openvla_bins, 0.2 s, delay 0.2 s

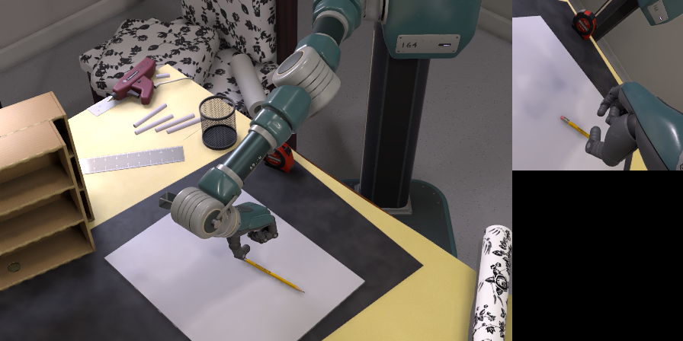R -4 148 1470, 23 75 63, 58 -62 53, 9, tips 18 30 106, 18 64 108, 6 43 74, -10 40 66, -21 39 60. Camera 1209, -3 -71 -71

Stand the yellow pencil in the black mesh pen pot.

124 142 146 128 128 128 23 128 128 128 128 128 128 128 128 128 128 128 128 128 128 128
